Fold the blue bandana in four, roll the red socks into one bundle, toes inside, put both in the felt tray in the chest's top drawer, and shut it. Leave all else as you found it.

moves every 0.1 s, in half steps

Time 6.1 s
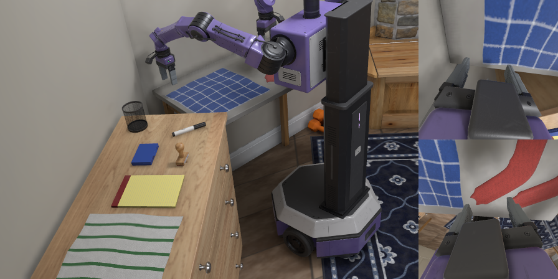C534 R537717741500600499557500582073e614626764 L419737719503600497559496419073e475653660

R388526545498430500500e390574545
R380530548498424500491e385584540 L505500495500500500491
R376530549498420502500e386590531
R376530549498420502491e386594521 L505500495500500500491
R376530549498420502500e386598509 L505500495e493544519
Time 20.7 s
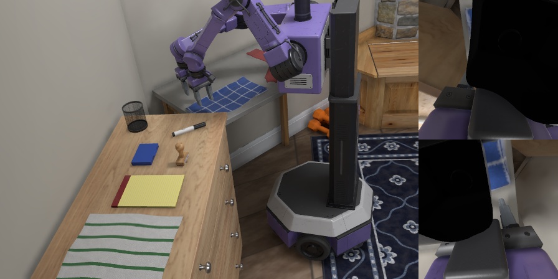C534 R447738687507600504414508449047e517675734 L462739662506600503585493551047e517622640

R507498503 B505501552
L502500502 B504501539
R505500505 B501501527
R507500505
R509498505 L505500503
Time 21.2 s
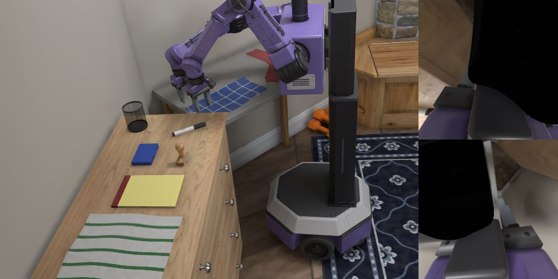C534 R443738675507600505419508441047e507675726 L460739651506600504580493559047e518622632

hold
hold
hold
hold
hold
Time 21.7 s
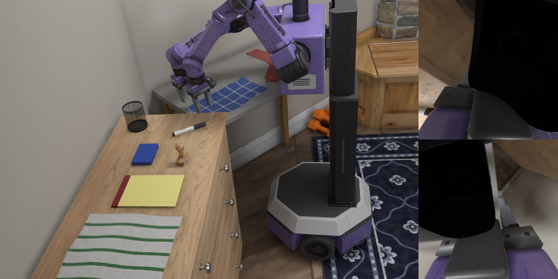C534 R444738675507600505419508441047e508675726 L461739651506600504580493559047e518622632

hold
R509522503 L505522505e462526500 B500500500
R513546504500498500500 L506544511e445536499
R515568506500496500500 L507564515502498500500
R513574506 L506570513
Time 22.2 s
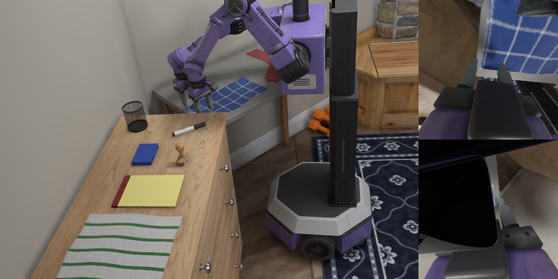C534 R445745675507600505420508440047e507677727 L461745653506600504580493560047e514624632

R511566504 L506566509502498500500
R509554503 L505554505
R511534504 L509536507
R516518510500500502485 L513518508500500500484
R520510511 L518510511
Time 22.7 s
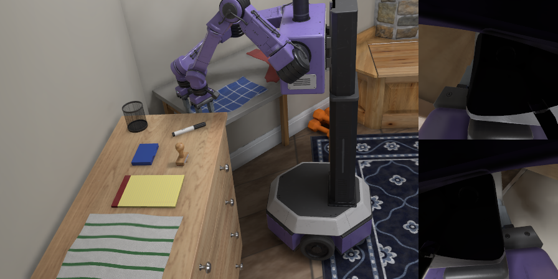C534 R446753676506600504420507440033e507681728 L462753654505600504580493560034e509629634

R521510515500500500490 L523512514500500498468
R523510516502498498490 L525510518
R525508518502498498490 L527510518502500498491
R521508515502498498490 L523508514501502496491
R512506512502500498491 L513508506501500496494
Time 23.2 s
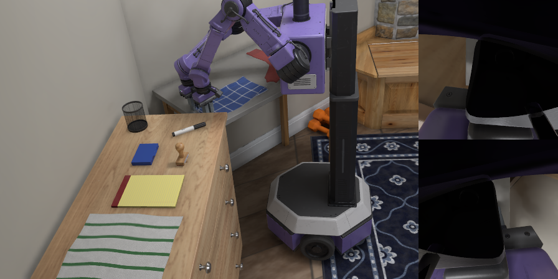C534 R449753678505600504421506440010e507679733 L465753657505600504579493560009e511629636

R507506507504500497492 L509508503501500496494
R503506504502500500495 L506510499502500498495
R503506504502500500495 L506510499502500498495
L506510499
hold
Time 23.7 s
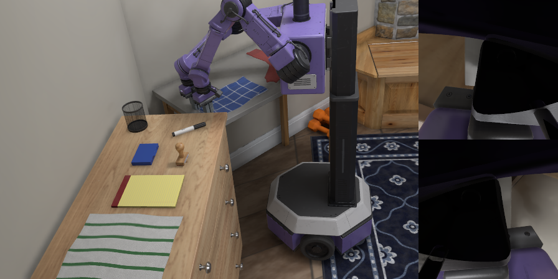C534 R449753678506600504420507440004e507679733 L465753657506600505579492560008e510629635

hold
R503506504502500500490 Le475520496
Le463520472
Le451522447
Le442526431
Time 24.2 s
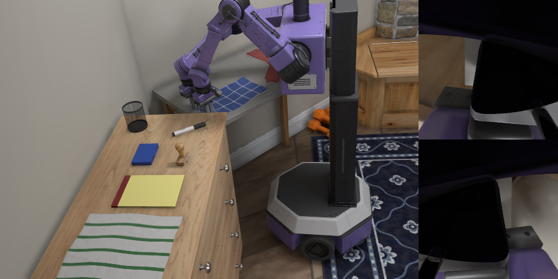C534 R449753678506600504420508440003e507679733 L465753657506600505579492560008e508629631

Le439530425
Le440536423
L506510499498502500500e440544421
Le442552419
Le441560417
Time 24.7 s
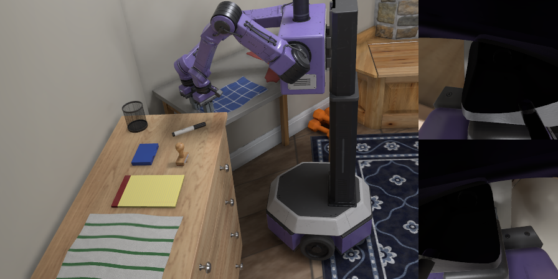C534 R449753678507600505421508440003e507679733 L465753657506600505580492560007e501631615

Le443568414
Le445578412
Le447590412
L504512497e451598415
L502512498e456608418
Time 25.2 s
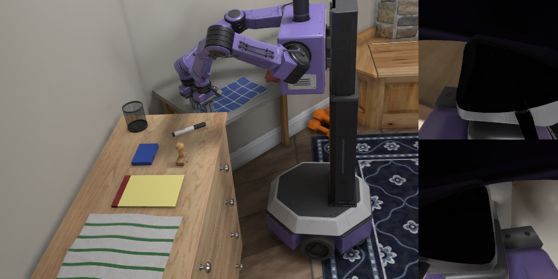C534 R449753678507600505421508440003e507679733 L466753658506600505580492560007e493643596

R507498507500500502500 L509502503e467590439
R517482515499500504500e501504520 L518486509498498502500e481552471
R533460529497500505500 L534464523497498505500e495506505
R547436541495500507500 L550440534495500507500e506472525
R563420550495500507500 L564422544493502509500e513454538
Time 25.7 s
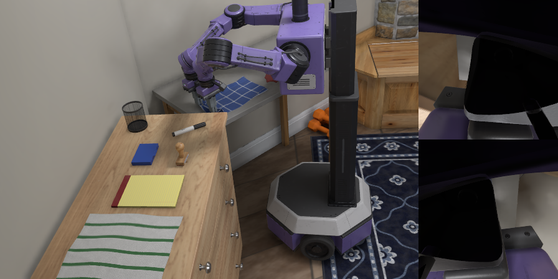C534 R454747682504600502420504440003e509676742 L470747661504600503579495560002e491649589

R572416555495500507500 L573418551493500509500
R582426565495500505500 L581430559
R594444577494500501500 L589448572496500503500
R605466592494500499500e564486617 L599470583496500503500e505474590
R612486601493500495500e574502617 L604490590
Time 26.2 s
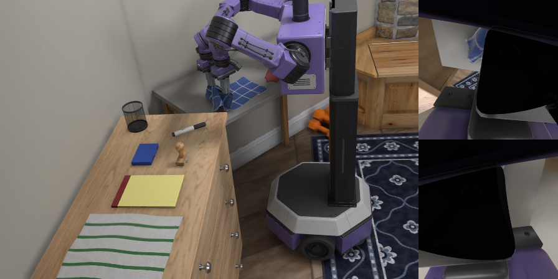C534 R469735695501600498420499439003e519665764 L485735673500600500580500560002e496637600

R615506602493500495500e582520614 L607510592
R610526601493500493500e586528603 L602528590
R603542594495500493500e587542593 L593546584
R593556586495500493500 L584558577502498498500
R584560575 L576562566
